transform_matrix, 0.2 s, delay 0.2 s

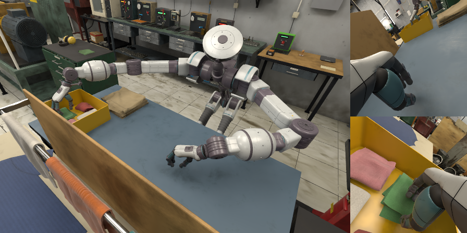R 922 -733 52, -1 0 -100, 100 0 -1, 49, tips 21 23 153, 30 93 155, 6 93 155. L 806 147 65, 10 -22 -97, -41 88 -24, 25, tips 21 -36 153, 30 -80 155, 6 -81 154. Base. Camera 1312 462 825, -65 -45 -61, -60 80 5
right matrix: 0.004 1.000 -0.014 0.922 1.000 -0.004 0.001 -0.733 0.001 -0.014 -1.000 0.052; gripper: 0.049; thumb: 0.021 0.023 0.153; index: 0.030 0.093 0.155; middle: 0.006 0.093 0.155
left matrix: -0.907 -0.411 0.096 0.806 -0.422 0.879 -0.223 0.147 0.008 -0.243 -0.970 0.065; gripper: 0.025; thumb: 0.021 -0.036 0.153; index: 0.030 -0.080 0.155; middle: 0.006 -0.081 0.154
base: 0.000 0.000 0.000

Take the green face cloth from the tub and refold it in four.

right matrix: 0.005 1.000 -0.003 0.921 1.000 -0.005 -0.001 -0.733 -0.001 -0.003 -1.000 0.041; gripper: 0.048; thumb: 0.021 0.024 0.153; index: 0.030 0.092 0.155; middle: 0.006 0.092 0.155
